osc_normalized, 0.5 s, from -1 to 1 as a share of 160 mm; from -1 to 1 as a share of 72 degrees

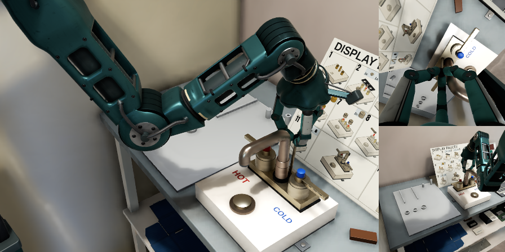R 463 -239 166, 3 1 -100, -99 16 -3, 8, tips 0 -13 151, 10 6 151, -10 6 151. Base. Camera -131 -602 693, 52 61 -59, 74 -67 -4

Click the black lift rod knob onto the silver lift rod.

[-0.005, 0.002, -0.053, 0.000, 0.000, 0.000, 0.60, 0.000, 0.000, 0.000, -0.007, 0.006, -0.007, 0.006, 0.006, -0.013, 0.000, 0.000, 0.000]
